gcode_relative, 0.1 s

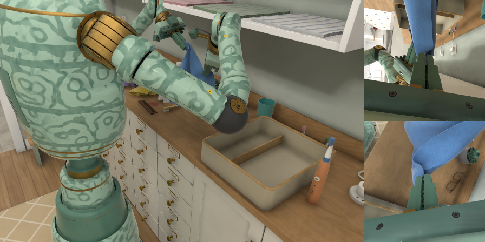R 427 -143 270, 17 53 -83, 63 58 51, 2. L 433 -1 324, 10 -84 -53, 99 6 10, 2. Base. Camera -200 -851 600, 52 70 -49, 81 -58 3

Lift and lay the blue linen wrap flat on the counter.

T1 G91 G1 X0.0 Y-1.8 Z1.6 A0.4 B1.8 C-1.9 S0.0
T2 G91 G1 X-0.4 Y1.1 Z-0.2 A0.3 B0.1 C0.2 S2.2
